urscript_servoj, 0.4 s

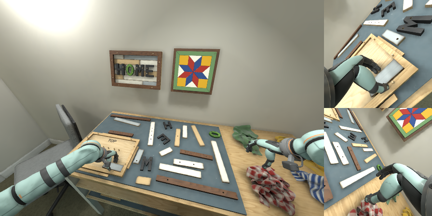R joints -8 89 15 127 92 -69 48, 398 -378 218, 0 0 -100, 99 17 -1, 58, tips 13 4 105, 18 75 106, 3 75 105. L joints 32 56 -36 103 71 -79 53, 477 269 33, -20 2 -98, -96 21 20, 41, tips 13 -13 104, 17 -66 105, 3 -66 105. Torso joints 273. Base. Head 0 27. Camera 134 -1 622, 84 0 -54, 0 -100 0
servoj([-0.1371, 1.5462, 0.2562, 2.2129, 1.6125, -1.2096, 0.8342]) # right
rq_move(72) # right
set_thumb([0.013, 0.004, 0.105]) # right
set_index([0.018, 0.075, 0.106]) # right
set_middle([0.003, 0.075, 0.105]) # right
servoj([0.5548, 0.9706, -0.6370, 1.7985, 1.2341, -1.3805, 0.9231]) # left
rq_move(126) # left
set_thumb([0.013, -0.013, 0.104]) # left
set_index([0.017, -0.066, 0.105]) # left
set_middle([0.003, -0.066, 0.105]) # left
set_torso([0.273])
set_base([0.000, 0.000, 0.0000])
set_head([-0.0015, 0.4746])

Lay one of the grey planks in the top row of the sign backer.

rq_move(71) # right
servoj([0.5539, 0.9754, -0.6355, 1.8066, 1.2376, -1.3845, 0.9282]) # left
rq_move(121) # left
set_thumb([0.013, -0.012, 0.104]) # left
set_index([0.017, -0.067, 0.105]) # left
set_middle([0.003, -0.067, 0.105]) # left
set_base([0.000, 0.000, 0.0004])
set_head([-0.0005, 0.4759])
